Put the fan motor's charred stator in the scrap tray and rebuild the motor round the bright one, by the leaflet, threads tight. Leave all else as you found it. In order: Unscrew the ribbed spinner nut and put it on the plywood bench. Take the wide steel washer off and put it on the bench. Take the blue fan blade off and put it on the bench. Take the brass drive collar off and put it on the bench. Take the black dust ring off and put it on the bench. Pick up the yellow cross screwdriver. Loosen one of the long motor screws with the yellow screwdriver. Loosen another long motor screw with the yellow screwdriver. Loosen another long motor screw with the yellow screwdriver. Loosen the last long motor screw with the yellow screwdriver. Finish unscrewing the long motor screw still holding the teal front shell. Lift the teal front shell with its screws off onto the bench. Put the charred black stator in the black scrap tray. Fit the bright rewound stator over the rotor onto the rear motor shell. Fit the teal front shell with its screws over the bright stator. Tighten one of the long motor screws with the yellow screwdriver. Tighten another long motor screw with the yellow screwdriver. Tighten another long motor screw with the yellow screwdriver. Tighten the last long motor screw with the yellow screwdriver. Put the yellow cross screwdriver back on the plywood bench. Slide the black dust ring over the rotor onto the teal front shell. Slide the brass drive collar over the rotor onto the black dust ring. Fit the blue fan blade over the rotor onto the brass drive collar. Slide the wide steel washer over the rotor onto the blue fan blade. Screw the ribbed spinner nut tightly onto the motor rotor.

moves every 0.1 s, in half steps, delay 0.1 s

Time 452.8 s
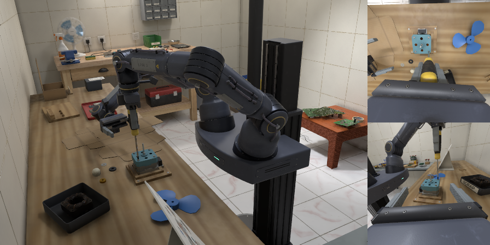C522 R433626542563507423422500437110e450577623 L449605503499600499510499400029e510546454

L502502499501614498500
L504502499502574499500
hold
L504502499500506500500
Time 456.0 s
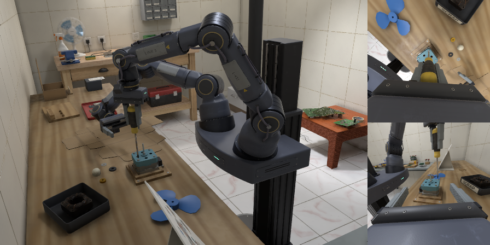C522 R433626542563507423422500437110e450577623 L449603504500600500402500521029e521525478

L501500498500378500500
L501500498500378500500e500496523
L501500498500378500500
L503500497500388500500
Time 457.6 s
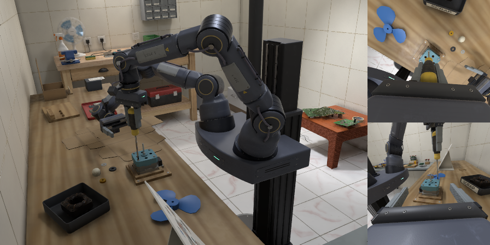C522 R433626542563507423422500437110e450577623 L450605504500600499430500571029e520527474

L503502497502624499500
L503502497502620499500
L503502497500624500500
L503502497500622500500e488522468
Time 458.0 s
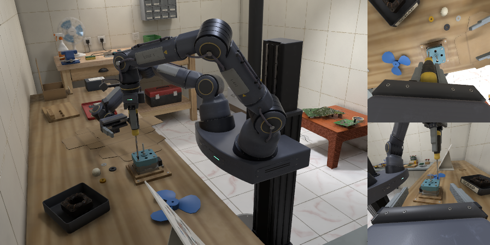C522 R433626542563507423422500437110e450577623 L450605503500600499501501600029e519529470

L503502497502624499500
L503502497502622499500
L501502498502622499500
L501502498500622500500
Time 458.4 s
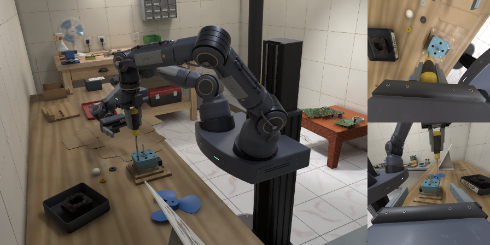C522 R433626542563507423422500437110e450577623 L450605503500600499586501552029e516534463

L501502498502622499500e485528473
L502502499502622499500
L502502499500622500500
L502502499500622500500
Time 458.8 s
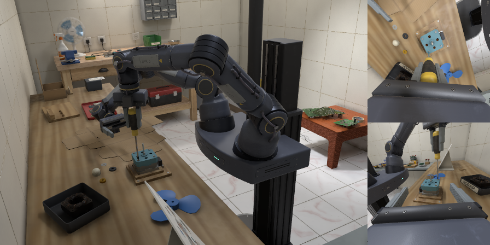C522 R433626542563507423422500437110e450577623 L449605503499600499594500466029e514539459

L502502499502624499500e481534476
L502502499501624498500
L502502499502624499500
L502502499502622499500
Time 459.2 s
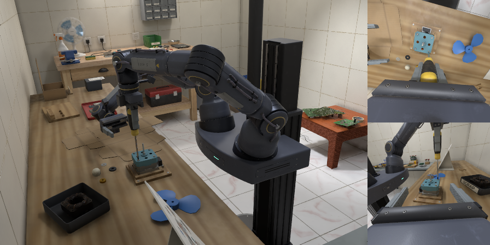C522 R433626542563507423422500437110e450577623 L449605503499600500531500405029e511545455

L502502501500622500500e481534482
L502502501500614500500
L502502499502574499500
L503502497502528499500
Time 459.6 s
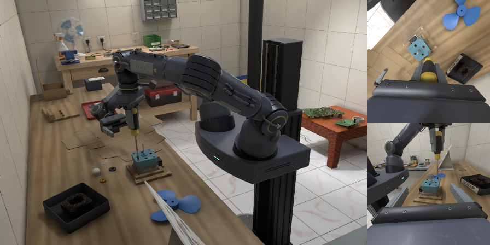C522 R433626542563507423422500437110e450577623 L449605503500600500459499409029e508550452

L504502499500506500500
hold
hold
L503490497
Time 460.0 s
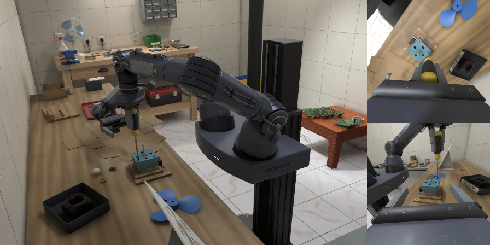C522 R433626542563507423422500437110e450577623 L449605504499600499457499410029e508550452

L503482497502492499500
L503482497500450500500
L501492498500406500500
L502498499500384500500e509480512
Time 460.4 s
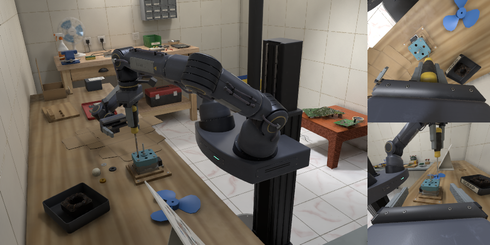C522 R433626542563507423422500437110e450577623 L449603503500600500492500400029e510546454

L503498497500382500500
L505498497500380500500
L506498498500380500500
L506498498500378500500e512478515
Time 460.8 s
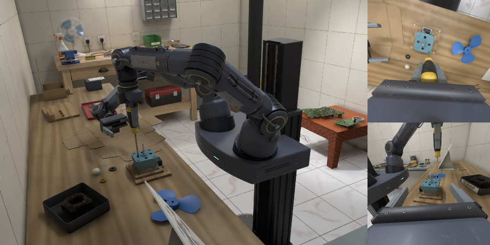C522 R433626542563507423422500437110e450577623 L449603503500600500573500431029e513541457

L504498499500382500500
L503500497500382500500
L504498499500380500500
L506498500500378500500
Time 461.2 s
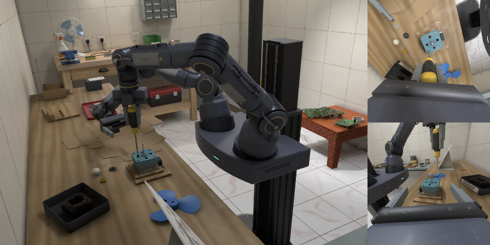C522 R433626542563507423422500437110e450577623 L450603503500600500599500513029e516536461

L504498501500380500500e509484518
L504498501500380500500
L504498501500378500500
L504498501500378500500
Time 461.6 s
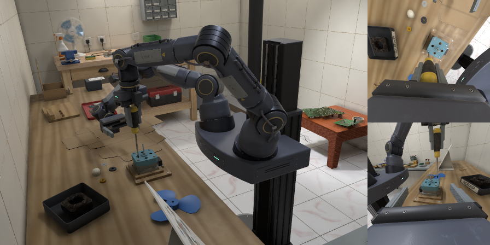C522 R433626542563507423422500437110e450577623 L450603503500600500561500579029e517533464

L502500501500380500500
L502498499500378500500
L502498499500378500500e504490522
L501498502500378500500
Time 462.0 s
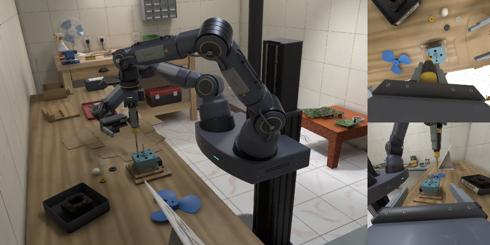C522 R433626542563507423422500437110e450577623 L450603504500600500465500594029e520528471

L501500502500380500500
L500498500501382502500
L501498498501378502500
L501498498500378500500
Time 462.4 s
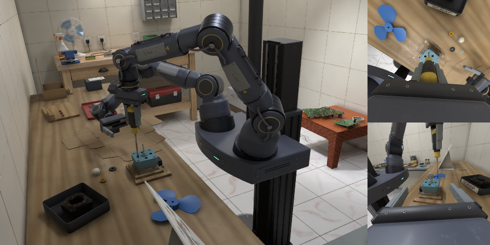C522 R433626542563507423422500437110e450577623 L449603504500600500405500531029e521525477

L502500499500380500500e500494523
L500500500500378500500
L501498498500378500500
L501498498500382500500
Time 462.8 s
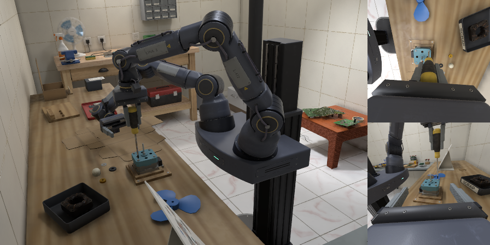C522 R433626542563507423422500437110e450577623 L449604504500600500416500445029e522524483

L501500498500388500500
L501508498500428500500
L503512497498482501500
L504510499498546501500
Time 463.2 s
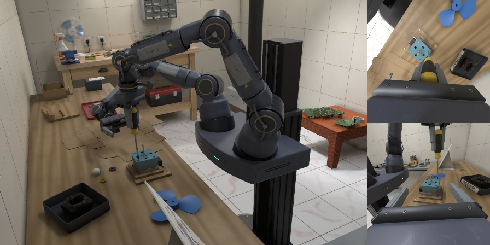C522 R433626542563507423422500437110e450577623 L449605503500600500455500410029e522523487

L504504501500594500500
L504502499502616499500
L504502499502624499500e490512463
L504502501500626500500
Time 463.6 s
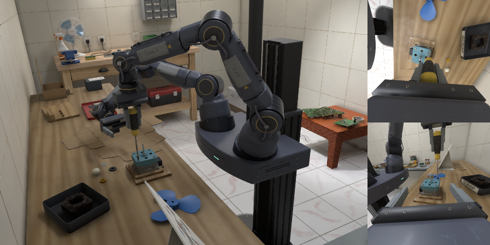C522 R433626542563507423422500437110e450577623 L449605504500600500405500468029e521525482

L506502500500624500500
L506502498500622500500
L506502498502624499500
L503502497502622499500e489518466
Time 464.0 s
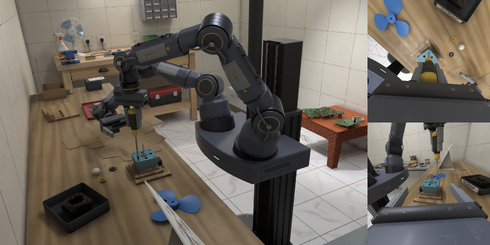C522 R433626542563507423422500437110e450577623 L450605504500600499416500554029e520526476

L503502497500622500500
L503502497500622500500
L503502497500624500500
L503502497502624499500
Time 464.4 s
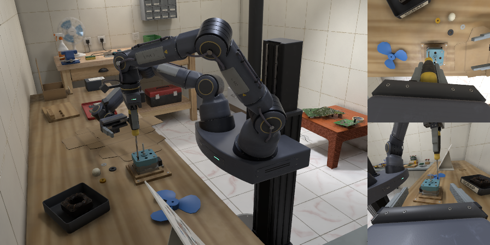C522 R433626542563507423422500437110e450577623 L450605504500600499490501599029e519530470

L503502497502624499500e487522466
L503502497500622500500
L503502497500622500500
L501502498502624499500
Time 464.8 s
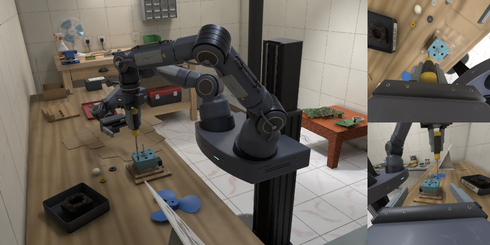C522 R433626542563507423422500437110e450577623 L450605503500600499572501569029e517533464

L501502498502622499500
L501502498502624499500e483530473
L502502499500622500500
L502502499500622500500
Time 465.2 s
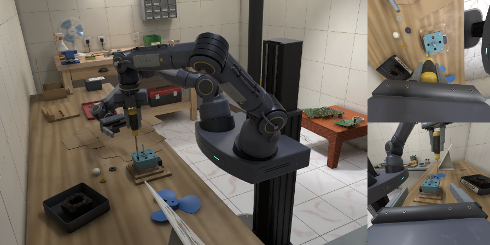C522 R433626542563507423422500437110e450577623 L450605503500600499599500488029e514538459

L502502499502626499500
L502502499501622498500e481534476
L502502499499622498500
L502502499502624499500
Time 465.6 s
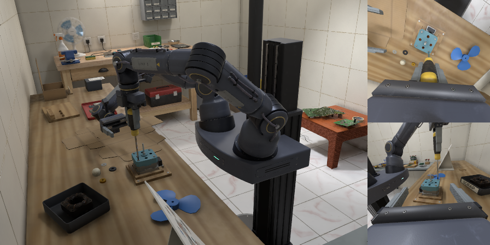C522 R433626542563507423422500437110e450577623 L449605503500600499552499415029e511544455

L502502499502622499500
L502502501500622500500e481536484
L502502501500614500500
L502502499502574499500
